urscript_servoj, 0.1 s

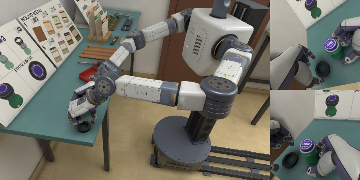R joints 71 -3 -79 57 34 -39 102, 709 204 13, 14 73 -67, 98 -19 0, 38, tips 15 11 124, 15 83 125, 6 43 75, -10 40 66, -21 39 59. L joints 94 47 -99 77 78 -51 27, 704 288 44, 0 0 -100, -99 16 0, 41, tips 15 -8 124, 15 -86 125, 6 -43 74, -10 -40 66, -22 -39 59. Torso joints 606. Base. Camera 649 791 599, -21 -75 -63, -97 22 7
servoj([1.2371, -0.0485, -1.3866, 0.9862, 0.5973, -0.6748, 1.7889]) # right
rq_move(155) # right
set_thumb([0.015, 0.011, 0.124]) # right
set_index([0.015, 0.083, 0.125]) # right
set_middle([0.006, 0.043, 0.075]) # right
set_ring([-0.010, 0.040, 0.066]) # right
set_little([-0.021, 0.039, 0.059]) # right
servoj([1.6339, 0.8195, -1.7248, 1.3482, 1.3530, -0.8825, 0.4797]) # left
rq_move(146) # left
set_thumb([0.015, -0.008, 0.124]) # left
set_index([0.015, -0.086, 0.125]) # left
set_middle([0.006, -0.043, 0.074]) # left
set_ring([-0.010, -0.040, 0.066]) # left
set_little([-0.022, -0.039, 0.059]) # left
set_torso([0.606])
set_base([0.000, 0.000, 0.0000])

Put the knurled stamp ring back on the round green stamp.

servoj([1.2383, -0.0506, -1.3920, 0.9829, 0.5961, -0.6736, 1.7955]) # right
set_little([-0.022, 0.039, 0.059]) # right
servoj([1.6280, 0.8205, -1.7258, 1.3479, 1.3518, -0.8749, 0.4778]) # left
rq_move(145) # left
set_ring([-0.010, -0.040, 0.065]) # left
set_base([0.000, 0.000, 0.0001])
